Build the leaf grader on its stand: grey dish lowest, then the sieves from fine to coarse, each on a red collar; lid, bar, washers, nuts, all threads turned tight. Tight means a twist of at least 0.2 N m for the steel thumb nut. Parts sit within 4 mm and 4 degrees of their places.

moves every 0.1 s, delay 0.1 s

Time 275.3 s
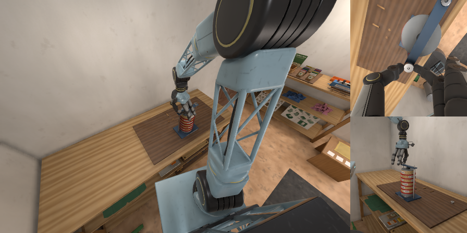C548 R510644401500600500581500442021t500477676i530603673m500521678r470594676e536503314 E483548

R500499500500513500500
R500499499500508500500
R500498499500507500500
R500498499500507500500
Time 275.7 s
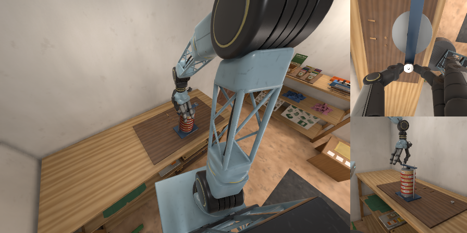C548 R510644402500600500564500423021t500477676i530603673m500521678r470594676e535503314 E483548

R500499499500507500500
R501499499500507500500
R501499500500507500500
R500498499500507500500
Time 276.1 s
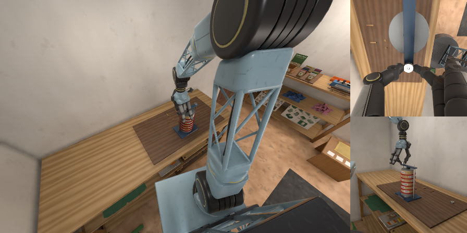C548 R510644402500600500555500416021t500477676i530603673m500520678r470594676e534503314 E483548

R500498499500507500500
R500499500500507500500
R500499500500507500500
R501499499500507500500e495500498
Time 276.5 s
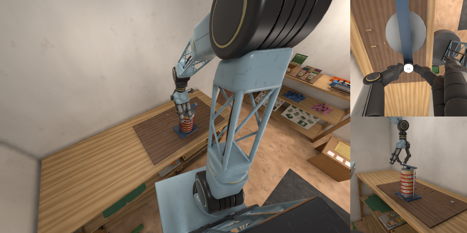C548 R510644402500600500544500410021t500477676i530603673m500520678r470594676e534503314 E483548

R501499499500507500500e490500496
R500499499500507500500e487500496
R500499499500506500500e486500496
R500499499500505500500e485500496
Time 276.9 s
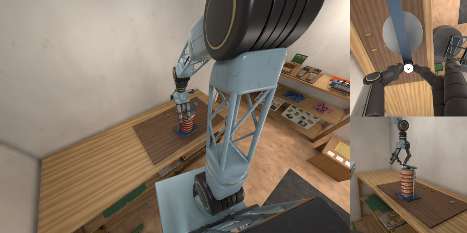C548 R510644402500600500535500406021t500477676i530603673m500520678r470594676e530503313 E483548

R500499499500505499500e485501496
R501499499500505499500e485501496
R501498500500505500500e486501495
R500498499500505500500e486501496
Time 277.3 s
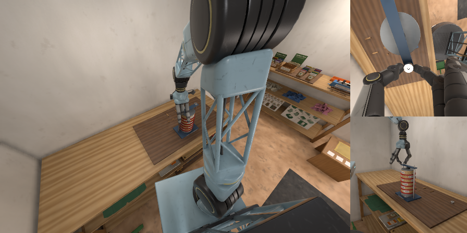C548 R510644402500600500527500404021t500476676i530603673m500520678r470594676e524504311 E483548

R500499499500505500500e486502496
R500499500500505500500e485502496
R500498499500505500500e485502496
R501498499500505500500e486502496
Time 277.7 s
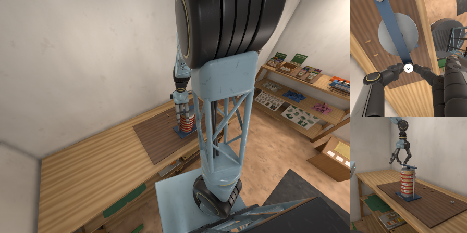C548 R510644402500600500520500402021t500477676i530603673m500520678r470594676e518505310 E483548

R501499500500506500500e486502496
R500498500
R500498499500502499500
hold
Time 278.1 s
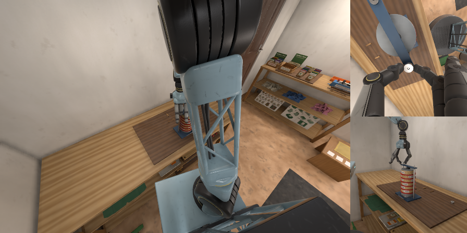C548 R510644402500600500513500401021t500477676i530603673m500520678r470594676e512506309 E483548

hold
R501498500500492500500t500509497i500504498m500486495
R501497500500483500500t500503499i500501499m500495498
R500497499500474501500t500499500i500501500m500501500
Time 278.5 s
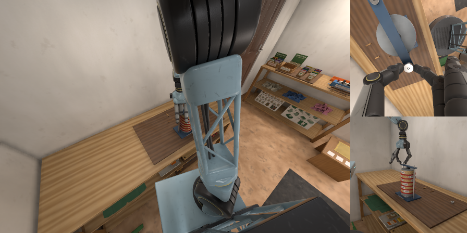C548 R510644402500600499517499401021t500476676i530603673m500520678r470594676e512506309 E483548

R500497499500466501500i500499501
R500498500500461500500i500496503
R500500500500458500500t500500499m500500499
R500501500500456500500t500497500i500502499m500503500r500504498
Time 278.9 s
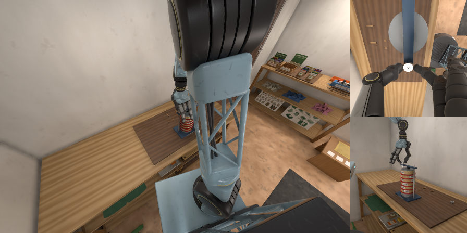C548 R510643402500600500560500420025t500474676i530604673m500522678r470594676e516505310 E483548

R501500499500456500500t500496500i500505497m500504500
R500500499500456500500m500504500
R500500500500457501500i500510494m500502500r500511495
R500500500500458501500i500512491r500514492
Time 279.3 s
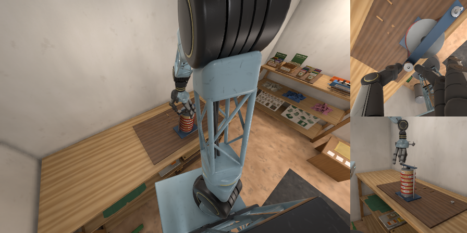C548 R510643401501600500597499475031t500472676i530605672m500526678r470597674e520504310 E483548

R500500500500458500500i500509493r500520488
R500500500500458500500i500513490r500517488
R501500500500458500500i500513490r500513491
R501500500500458500500r500507494
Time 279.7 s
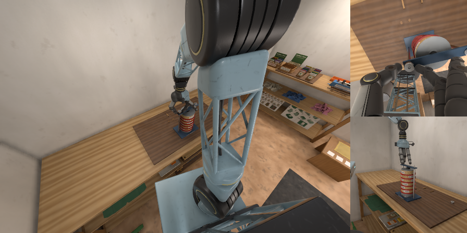C548 R510643402500600500593500538032t500471676i530612668m500527678r470617663e523504311 E483548

R500501499500458500500i500505496
R500501500500461500500i500504496
R501501500500466500500r500501499
R501500500500477501500r500501499
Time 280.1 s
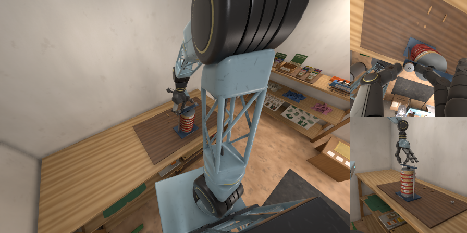C548 R510643401501600500559500581033t500471676i530622660m500527678r470623658e525504311 E483548

R500500500
hold
hold
Rt500503500m500498500
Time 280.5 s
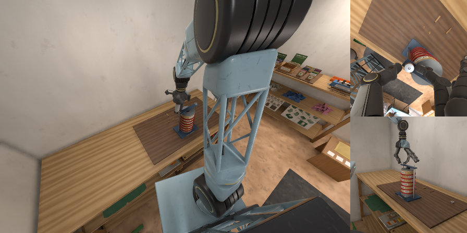C548 R510644401500600500535500594033t500471676i530624657m500527678r470624657e526504311 E483548

R500500500500504500500t500506500m500494500
R501500500500506500500t500509500m500491500
R501500500500507500500t500502499m500498499
R500500500500507500500t500507497i500497503m500488495r500497503
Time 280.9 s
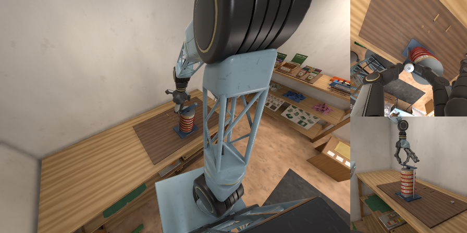C548 R510644402500600500540500592023t500476676i530624657m500523679r470624657e526504311 E483548

R500500499500507500500t500516493i500493506m500473488r500494505
R500500499500508500500t500525489i500493506m500461480r500493506
R500499499500508500500i500492506r500492506
R500499499499510500500t500525489i500492506m500461480r500492506e494501499
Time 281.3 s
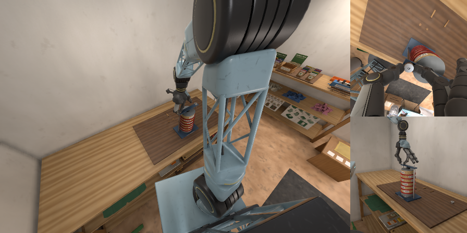C548 R510644401500600500551500586020t500478675i530618662m500521677r470619662e526504311 E483548

R500499500499514500500i500492506r500492506
R499499500500516499500i500492505r500492505
R500499499500517500500i500492505r500492505
R500499499500518500500i500492505r500492505
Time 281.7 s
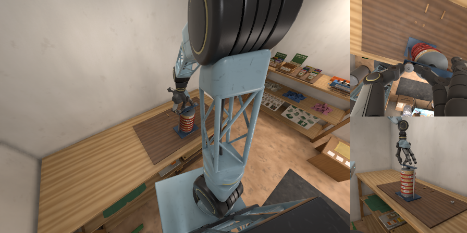C548 R510644401500600500565500576020t500478675i530610668m500521677r470611668e524504311 E483548

R500499500500518500500t500524489i500492505r500492505
R500499500500517500500i500492504r500492505
R500499500500517500500i500495502r500493504
R500499500500518500500
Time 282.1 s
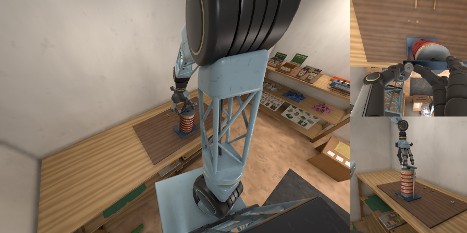C548 R510644401500600500584500554020t500478675i530599675m500521677r470600674e523504311 E483548

R500499500500518500500i500496501
R500499500500517500500
R500499501500517500500
R499499502500518500500
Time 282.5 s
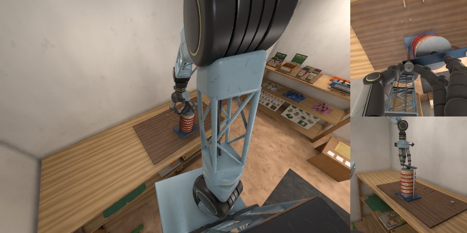C548 R510644401500600500595500530019t500478675i530594676m500520677r470597676e522504311 E483548

R499499502500518500500
R500499502501518500500
R500499502501518500500
R500499502500518500500
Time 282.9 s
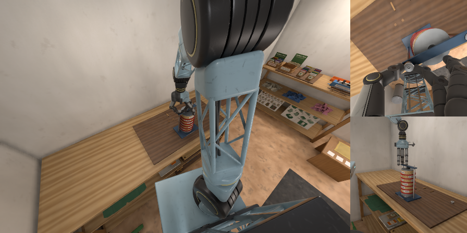C548 R510644401500600500600500504019t500478675i530594676m500520677r470597676e521504310 E483548

R500499503500518500500
R501499503500516500500
R501499502500512501500
R501499502501508500500
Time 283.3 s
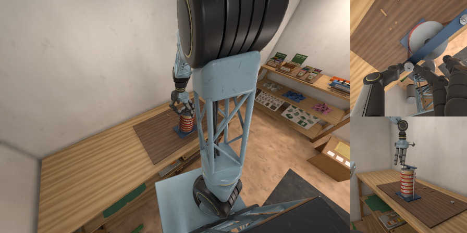C548 R510644401500600499598499480019t500478675i530594676m500520677r470597676e519504310 E483548

R501499502501507500500
R500500500500499500500
hold
hold
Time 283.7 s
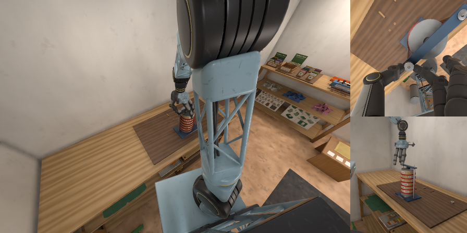C548 R510644401500600500597499477019t500478675i530594676m500520677r470597676e519504310 E483548

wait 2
R501499501t500520492m500470486
Rt500508497m500488496
Rt500499500m500500501
Rm500501500
hold
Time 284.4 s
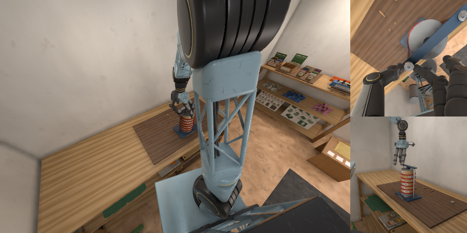C548 R510644401500600500597500477021t500477675i530594676m500521678r470597676e519504310 E483548

Rt500500499m500500499
Rt500498500i500504498m500502500r500503498
R500498501t500494500i500511495m500506500r500510494
R501490502500499500500t500492500i500520489m500507500r500517490
R502481504500496500500i500517490r500516490
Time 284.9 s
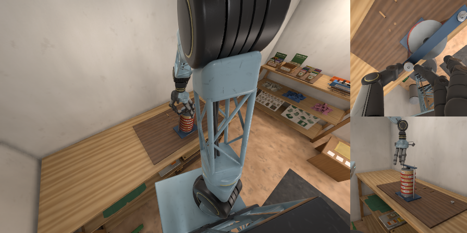C548 R510644401500600500597500477026t500475675i530596675m500523677r470598675e519504310 E483548

R506479510500492500500t500497501i500515490r500516489
R510482519500488500500i500511492m500501501r500512491
R513490526499485500500i500509493r500509493
R515497530499483500500i500506495
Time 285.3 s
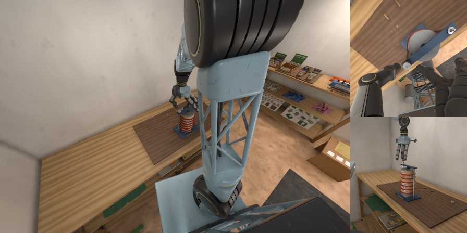C548 R511636405500600500599500485038t500468676i530616664m500529677r470618663e522504309 E483548

R516503531500482501500i500504497r500502498
R516507531501481501500
R516509530501481500500i500501499r500502498
R515510529500482500500
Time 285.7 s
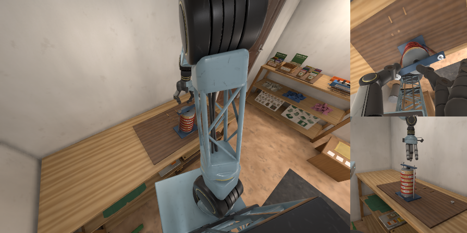C548 R519636419500600499599500515038t500468676i530625657m500530678r470623659e519507320 E483548

R515511529500482500500
R515512529501482500500i500504497
R515512529501482500500
R515511529501482500500i500503497r500503497
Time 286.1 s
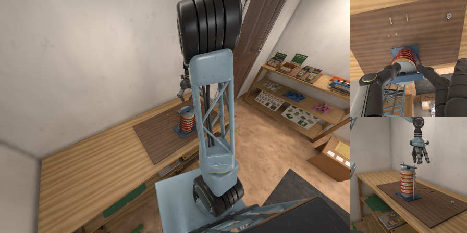C548 R525641432500600499591500542038t500468676i530622660m500530678r470622659e519513333 E483548

R516511529501482500500
R515511529501482501500
R515511529500482501500
R515512529500482500500
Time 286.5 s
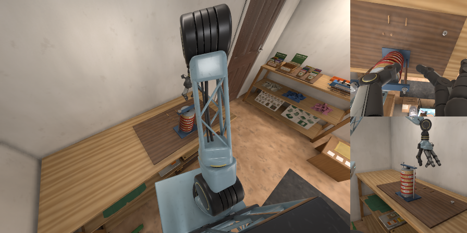C548 R531645445500600499576501565038t500468676i530625657m500530678r470622659e521519345 E483548

R515512529501482500500
R515511529501482500500
R515511529501482500500
R515512529501482500500
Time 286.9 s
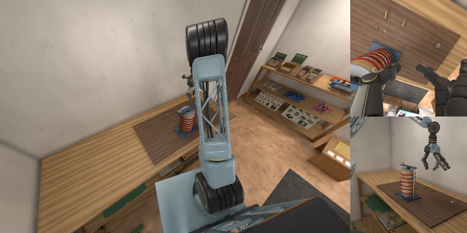C548 R538650458500600499555501584038t500468676i530625657m500530678r470622659e526527357 E483548

R515512529501482500500
R515511529501482501500
R515512529501482500500
R515513528501482500500
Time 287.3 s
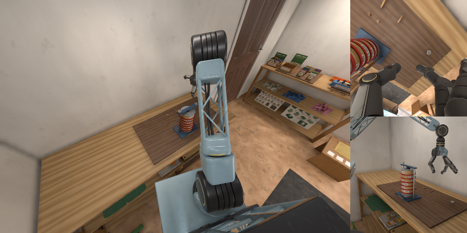C548 R544656470500600499529501596038t500468676i530625657m500530678r470622659e532536368 E483548

R513515527501482500500
R514518526501482500500
R513521525500482500500
R512523523500482500500
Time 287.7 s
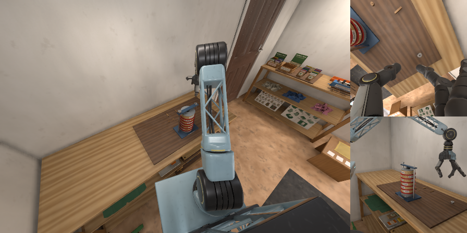C548 R550662482500600499502501600038t500468676i530625657m500530678r470622659e538547378 E483548

R510526520501482501500
R509527518501482501500
R507530515501482500500
R506532512501482500500
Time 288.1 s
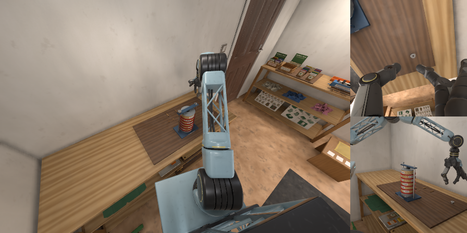C548 R555673492499600499474501597038t500468676i530625657m500530678r470622659e544559387 E483548

R504533509501482500500
R504533507501482500500
R502536504501483500500
R501536502501485500500
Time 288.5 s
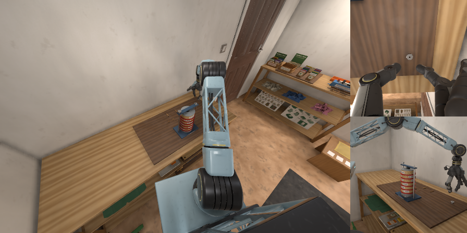C548 R557687496500600499449500586038t500468676i530625657m500530678r470622659e548570392 E483548

R500529500500490500500
R500520500500496500500
R500509500
hold
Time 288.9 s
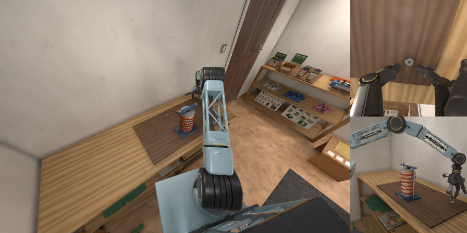C548 R557699497499600499436500577038t500468676i530625657m500530678r470622659e550577395 E483548

R500500499
hold
hold
R500499500
